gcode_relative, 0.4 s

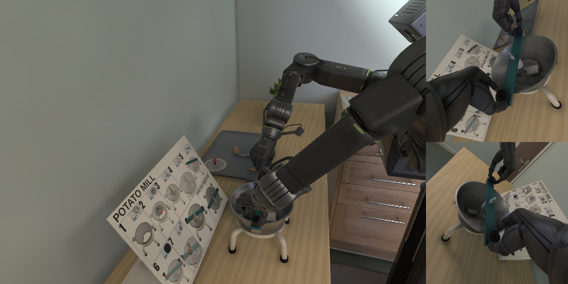R 452 124 993, -1 -2 -100, 41 91 -2, 11, tips 11 23 104, 14 56 105, 6 37 57, -8 34 51, -17 33 46. L 441 335 994, 1 0 -100, -74 67 -1, 13, tips 13 -19 104, 13 -52 105, 5 -37 58, -8 -34 51, -17 -33 47. Base. Camera 340 841 1498, 33 -82 -47, -94 -33 -7

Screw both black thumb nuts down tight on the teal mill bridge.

T1 G91 G1 X0.2 Y0.9 Z0.5 A0.4 B0.0 C-27.3 S0.0
T1 M100 (thumb) 0.5 -3.1 1.4
T1 M100 (index) -0.8 2.8 0.7
T1 M100 (middle) 0.0 0.0 -1.5
T1 M100 (ring) 0.1 -0.1 -1.2
T1 M100 (little) -0.2 1.1 -1.6
T2 G91 G1 X0.0 Y1.1 Z0.2 A0.0 B0.0 C-26.9 S0.0
T2 M100 (thumb) 0.0 2.1 1.2
T2 M100 (index) -0.8 -3.0 2.0
T2 M100 (middle) 0.1 -0.1 -3.2
T2 M100 (ring) 0.1 0.1 -2.2
T2 M100 (little) -0.7 -0.1 -2.4
M100 (base) 0.1 0.0 0.0
